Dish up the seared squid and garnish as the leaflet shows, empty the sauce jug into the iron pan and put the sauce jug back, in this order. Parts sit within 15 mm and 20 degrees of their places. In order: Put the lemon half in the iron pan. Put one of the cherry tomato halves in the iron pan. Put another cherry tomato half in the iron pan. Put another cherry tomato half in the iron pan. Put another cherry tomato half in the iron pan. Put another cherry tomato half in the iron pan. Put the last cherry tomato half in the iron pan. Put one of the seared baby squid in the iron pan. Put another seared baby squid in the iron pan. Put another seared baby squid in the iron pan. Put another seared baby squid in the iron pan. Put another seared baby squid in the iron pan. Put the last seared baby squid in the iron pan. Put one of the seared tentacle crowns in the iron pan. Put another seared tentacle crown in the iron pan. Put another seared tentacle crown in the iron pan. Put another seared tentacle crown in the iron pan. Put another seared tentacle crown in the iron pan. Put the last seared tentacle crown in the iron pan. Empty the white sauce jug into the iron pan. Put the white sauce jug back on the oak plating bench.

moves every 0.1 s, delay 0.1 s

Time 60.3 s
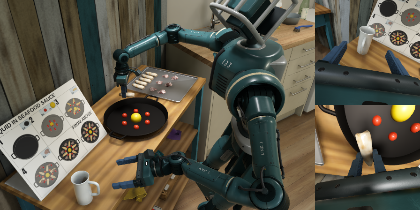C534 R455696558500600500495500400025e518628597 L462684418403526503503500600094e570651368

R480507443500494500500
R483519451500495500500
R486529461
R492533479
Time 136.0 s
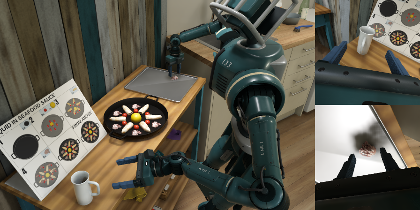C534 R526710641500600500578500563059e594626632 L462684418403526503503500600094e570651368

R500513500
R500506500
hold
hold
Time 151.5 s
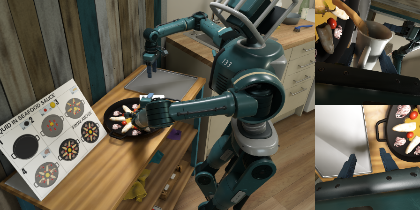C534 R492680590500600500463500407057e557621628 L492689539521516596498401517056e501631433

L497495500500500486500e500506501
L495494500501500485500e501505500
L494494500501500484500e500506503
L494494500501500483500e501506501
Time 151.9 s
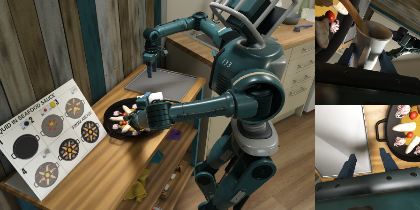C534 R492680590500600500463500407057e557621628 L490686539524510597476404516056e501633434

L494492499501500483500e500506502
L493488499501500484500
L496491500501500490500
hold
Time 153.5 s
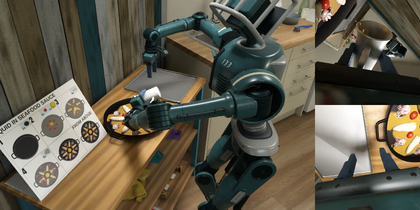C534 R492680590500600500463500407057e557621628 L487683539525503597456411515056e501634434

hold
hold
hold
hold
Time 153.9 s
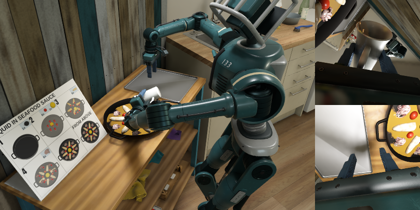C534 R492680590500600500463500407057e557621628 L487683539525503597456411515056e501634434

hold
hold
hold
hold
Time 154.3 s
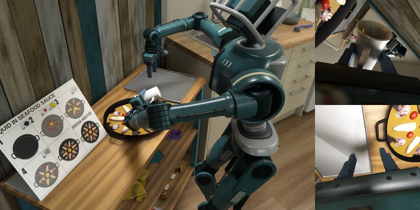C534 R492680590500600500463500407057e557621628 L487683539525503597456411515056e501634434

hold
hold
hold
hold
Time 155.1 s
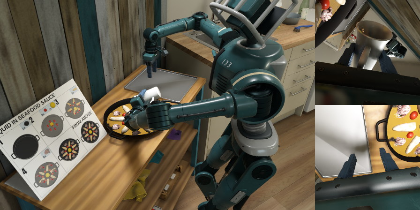C534 R492680590500600500462500407057e557621628 L487683539525503597456411515056e501634434

hold
hold
hold
hold
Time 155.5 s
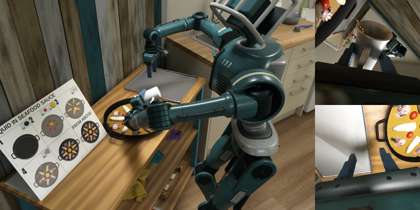C534 R492680590500600500462500407057e557621628 L487683539525503597456411515056e501634434

hold
hold
hold
hold
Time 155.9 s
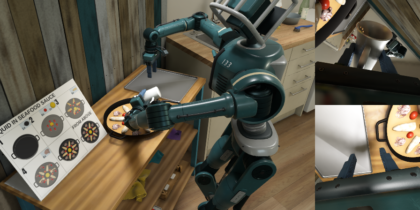C534 R492680590500600500462500407057e557621628 L487683539525503597456411515056e501634434

hold
hold
hold
hold
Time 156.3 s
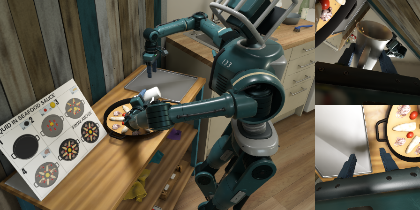C534 R492680590500600500462500407057e557621628 L487683539525503597456411515056e501634434

hold
hold
hold
L505507500499500513500
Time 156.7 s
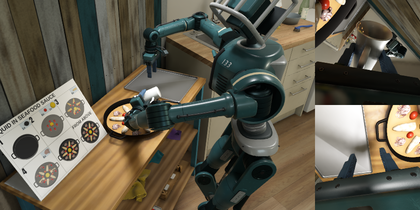C534 R492680590500600500462500407057e557621628 L487683539525503597456411515056e501634434

L510515500498500526500
L512515500499500532500
L510511500499500532500
L508505500498500532500e501499489
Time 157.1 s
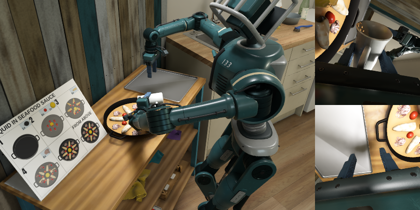C534 R492680590500600500463500407057e557621628 L491689539521516596497401517056e502636430

L506500500498500532500e502498486
L504498500499500532500e503501485
L502499500499500530500e504506485
L500496500499500531500
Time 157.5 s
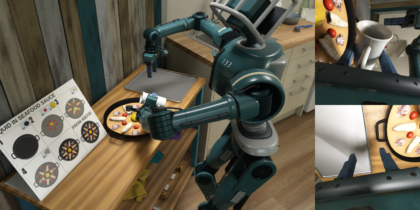C534 R492680590500600500462500407057e557621628 L493689540511527596542412520056e503636424

L498493500499500532500
L495492498499499531500
L492492493499499530500
L485493476500500525500
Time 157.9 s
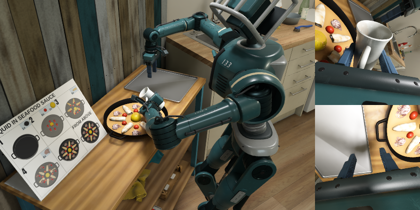C534 R492680590500600500462500407057e557621628 L491686538497531595578441522056e505641417

L479493459500499520500
L474495450499496519500
L473497450498492518500
L471501450498488517500
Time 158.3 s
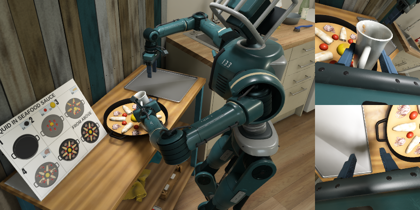C534 R492680590500600500463500407057e557621628 L481684519482530594590467528056e513641400

L470503451498484516500
L469504450496481515500
L469504449495478514500e539530475
L468504447495475512500e540533480
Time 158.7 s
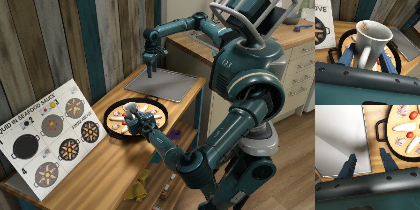C534 R492680590500600500463500407057e557621628 L468685497451528583584490553056e528651387

L469504446495473509500e536529486
L469501445497472506500e529522491
L470500445499471502500e522516495
L471500445501471500500e515511498
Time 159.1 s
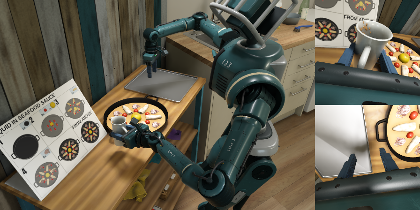C534 R492680590500600500462500407057e557621628 L455686473420526555557500582056e541660382

L471500445501471500500
L472500446501473500500
L473500447501476500500
L474500447501479500500
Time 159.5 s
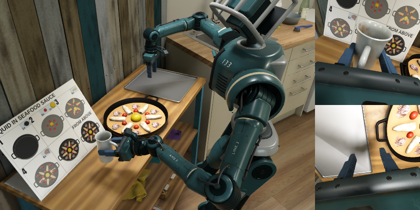C534 R492680590500600500462500407057e557621628 L445686452406526524524500597056e544662382

L474501447500481500500
L476504449500485500500
L479509452500489500500
L484517460500493500500
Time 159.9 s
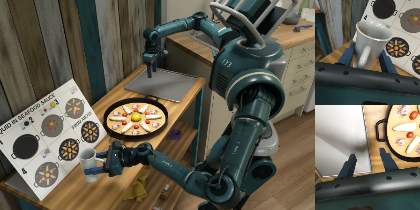C534 R492680590500600500462500407057e557621628 L433688427403526498497500600056e544662382

L489524471500496500500
L493526483
L497524494
L500517499
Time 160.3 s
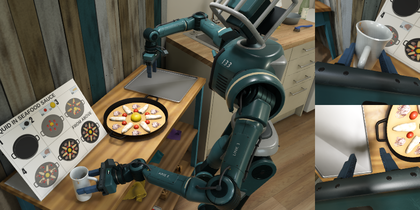C534 R492680590500600500463500407057e557621628 L429699418404526494494500600056e545666384

L501511500500500500531
L500504500
hold
hold
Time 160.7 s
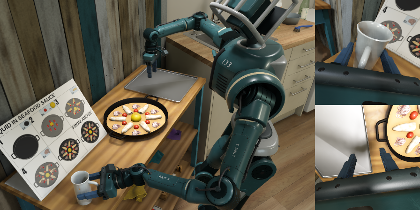C534 R492680590500600500462500407057e557621628 L430702418404526494494500600074e545667385

hold
hold
hold
hold
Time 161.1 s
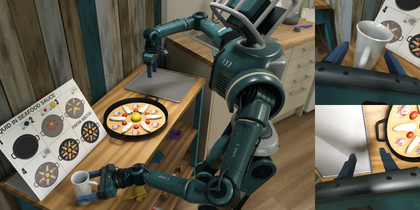C534 R492680590500600500462500407057e557621628 L430702418404526494494500600087e545667385

L511497501
L523494501
L531489501
L533483502
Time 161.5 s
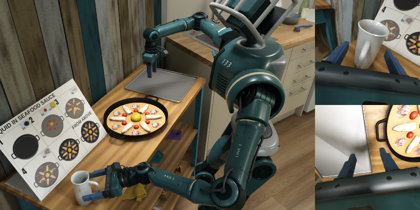C534 R492680590500600500463500407057e557621628 L438699419404526494494500600087e550664380

L532476502
L528472502
L522472502
L517476501
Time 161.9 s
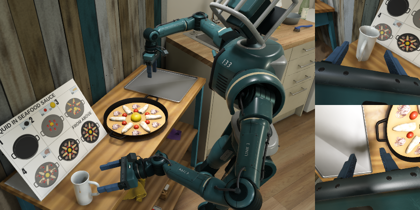C534 R492680590500600500462500407057e557621628 L450688420404526494494500600087e557656373

L509485500
L503495500
hold
hold
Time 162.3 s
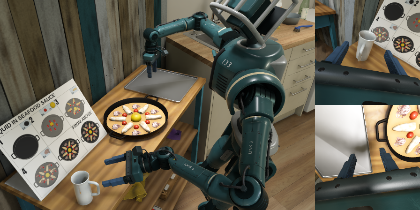C534 R492680590500600500462500407057e557621628 L453684420404526494494500600087e558653371

hold
hold
L500501500
hold
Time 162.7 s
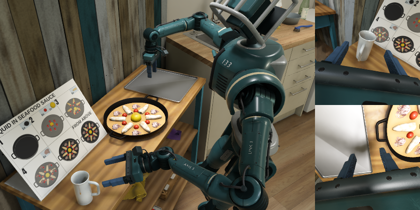C534 R492680590500600500463500407057e557621628 L453684420404526494494500600087e558653371

hold
hold
hold
hold
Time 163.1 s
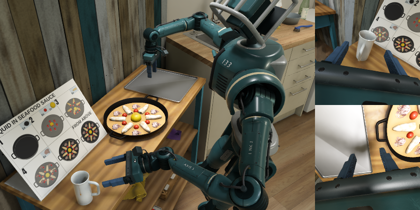C534 R492680590500600500462500407057e557621628 L453684420404526494494500600087e558653371

hold
hold
hold
hold
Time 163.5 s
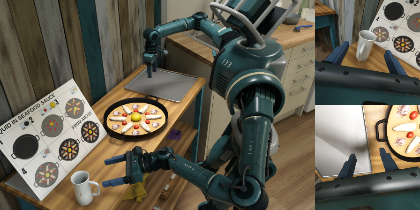C534 R492680590500600500462500407057e557621628 L453684420404526494494500600087e558653371

hold
hold
hold
hold
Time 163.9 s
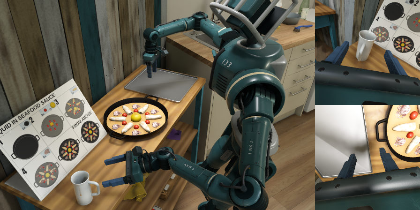C534 R492680590500600500462500407057e557621628 L453684420404526494494500600087e558653371

hold
hold
hold
hold
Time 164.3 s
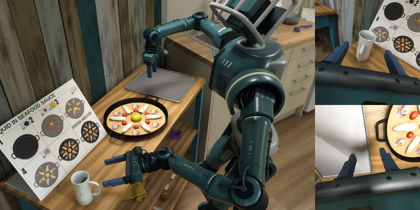C534 R492680590500600500462500407057e557621628 L453684420404526494494500600087e558653371

done
